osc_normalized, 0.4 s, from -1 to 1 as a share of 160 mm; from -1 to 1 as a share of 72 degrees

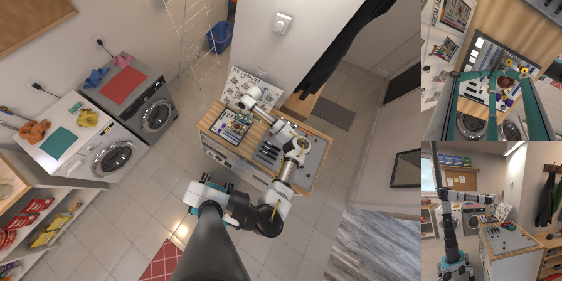R 626 -10 108, -1 0 -100, -97 26 1, 1, tips 0 -10 198, 5 4 197, -2 4 198. Base. Camera 38 17 1065, 33 13 -93, 37 -93 0

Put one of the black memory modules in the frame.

[0.012, 0.013, -0.167, 0.000, 0.000, 0.000, 0.65, 0.000, 0.000, 0.000, 0.000, 0.000, 0.000, 0.000, 0.000, 0.000, 0.000, 0.000, 0.000]
